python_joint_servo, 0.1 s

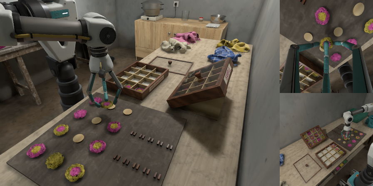R joints 111 43 -108 112 -81 78 48, 449 -106 66, -3 2 -100, -95 -31 2, 55, tips 0 -34 200, 33 17 201, 27 -15 166. Torso joints 268. Base. Camera 878 -475 472, -48 68 -56, 82 57 -1
arm.servo_j([1.934, 0.751, -1.884, 1.959, -1.418, 1.369, 0.843])
arm.gripper.move(0.055)
arm.move_thumb(0.000, -0.034, 0.200)
arm.move_index(0.033, 0.017, 0.201)
arm.move_middle(0.027, -0.015, 0.166)
torso.move(0.268)
base.move(0.000, 0.000, 0.000)

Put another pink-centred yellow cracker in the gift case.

arm.servo_j([1.968, 0.510, -1.870, 1.925, -1.455, 1.383, 1.049])
arm.gripper.move(0.040)
arm.move_thumb(0.000, -0.028, 0.199)
arm.move_index(0.026, 0.011, 0.199)
arm.move_middle(0.027, -0.016, 0.166)
torso.move(0.269)
